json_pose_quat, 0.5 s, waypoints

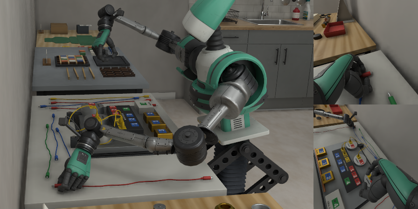R 396 -371 264, -40 15 -90, 76 61 -24, 11, tips 17 28 107, 17 66 108, 6 43 74, -10 40 66, -21 39 60. L 653 263 -3, 53 -3 -85, -5 -100 0, 11, tips 18 -28 107, 18 -66 108, 6 -43 74, -10 -40 66, -21 -39 59. Base. Camera 705 1623 680, -24 -93 -29, -97 24 4
{"right": {"position": [0.396, -0.371, 0.264], "rotation": [0.219, -0.441, -0.870, 0.026], "gripper": 0.011, "thumb": [0.017, 0.028, 0.107], "index": [0.017, 0.066, 0.108], "middle": [0.006, 0.043, 0.074], "ring": [-0.010, 0.040, 0.066], "little": [-0.021, 0.039, 0.060]}, "left": {"position": [0.653, 0.263, -0.003], "rotation": [0.009, 0.960, -0.025, 0.278], "gripper": 0.011, "thumb": [0.018, -0.028, 0.107], "index": [0.018, -0.066, 0.108], "middle": [0.006, -0.043, 0.074], "ring": [-0.010, -0.040, 0.066], "little": [-0.021, -0.039, 0.059]}, "base": [0.000, 0.000, 0.000]}

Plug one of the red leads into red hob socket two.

{"right": {"middle": [0.006, 0.044, 0.074], "little": [-0.021, 0.039, 0.059]}, "left": {"position": [0.652, 0.263, -0.004], "rotation": [0.009, 0.960, -0.025, 0.279], "gripper": 0.004, "thumb": [0.018, -0.033, 0.107], "index": [0.018, -0.061, 0.108], "ring": [-0.010, -0.041, 0.066]}}
